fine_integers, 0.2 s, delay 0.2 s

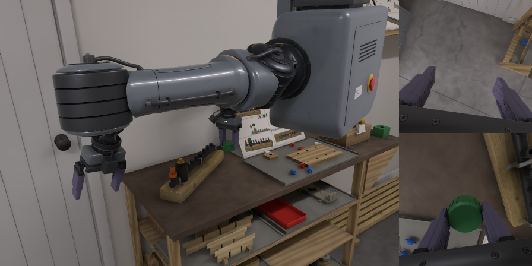R 451 -219 153, 0 0 -100, 100 3 0, 51. L 406 433 269, 31 16 -94, -14 -97 -21, 94. Base. Camera -290 824 692, 61 -71 -36, -77 -64 -5
45077,-21928,15349,-21910,-22514,-17,5144,40648,43291,26900,-29106,2608,-4383,9400,0,0,0

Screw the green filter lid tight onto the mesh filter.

49832,-11805,18382,-16844,-26517,17,4220,40648,43286,26947,-29118,2613,-4393,9400,16,16,-1
